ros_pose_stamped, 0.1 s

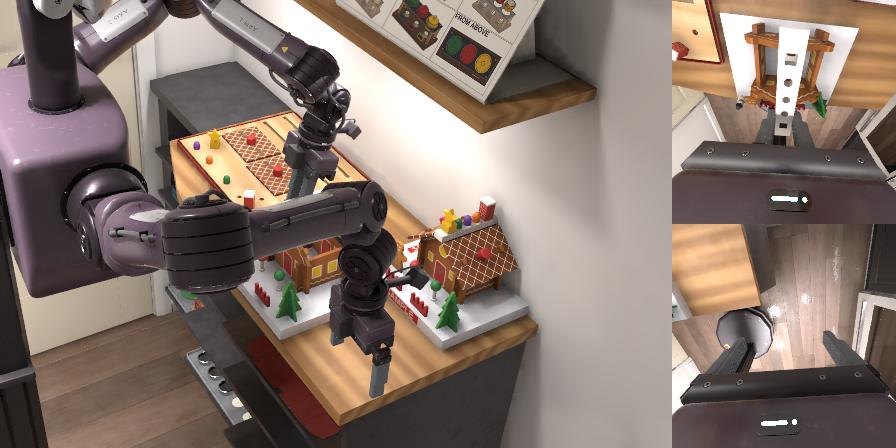R 363 -401 191, 0 0 -100, 0 -100 0, 110. L 469 10 196, -25 -2 -97, 7 -100 0, 23. Base. Camera -181 -1216 1169, 42 69 -59, 88 -48 6
right_pose: {position: {x: 0.3634, y: -0.4007, z: 0.1914}, orientation: {x: -1.000, y: 0.000, z: 0.001, w: 0.001}}
right_gripper: {position: 0.1100}
left_pose: {position: {x: 0.4687, y: 0.0099, z: 0.1960}, orientation: {x: 0.991, y: 0.036, z: -0.127, w: 0.004}}
left_gripper: {position: 0.0228}
base: {forward: 0.0000, left: 0.0000, turn_left: 0.000}

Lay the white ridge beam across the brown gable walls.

right_pose: {position: {x: 0.3630, y: -0.4006, z: 0.1915}, orientation: {x: -1.000, y: 0.000, z: 0.001, w: 0.001}}
left_pose: {position: {x: 0.4682, y: 0.0096, z: 0.1943}, orientation: {x: 0.991, y: 0.036, z: -0.127, w: 0.004}}
left_gripper: {position: 0.0000}
base: {forward: 0.0001, left: 0.0000, turn_left: 0.000}
